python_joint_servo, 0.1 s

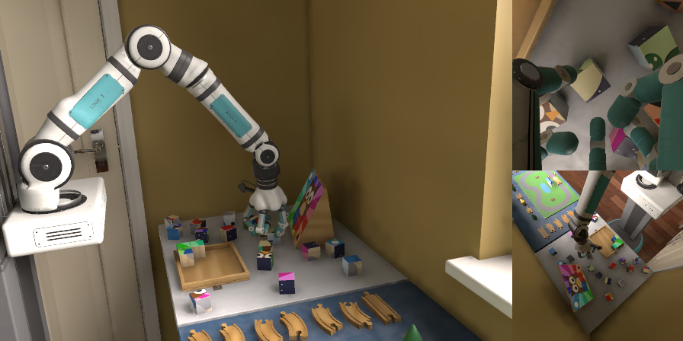R joints -4 41 101 13 36 14, 613 75 79, 5 13 -99, 94 -35 0, 45, tips 0 -47 147, 26 -8 108, 13 18 147, -13 18 146, -25 -8 108. Torso joints 632. Base. Camera 258 -1185 631, 24 93 -27, 96 -26 -6
arm.servo_j([-0.074, 0.709, 1.763, 0.224, 0.621, 0.252])
arm.gripper.move(0.045)
arm.move_thumb(0.000, -0.047, 0.147)
arm.move_index(0.026, -0.008, 0.108)
arm.move_middle(0.013, 0.018, 0.147)
arm.move_ring(-0.013, 0.018, 0.146)
arm.move_little(-0.025, -0.008, 0.108)
torso.move(0.632)
base.move(0.000, 0.000, 0.000)

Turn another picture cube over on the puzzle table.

arm.servo_j([-0.077, 0.728, 1.761, 0.227, 0.604, 0.259])
arm.move_thumb(0.000, -0.048, 0.147)
arm.move_ring(-0.013, 0.017, 0.145)
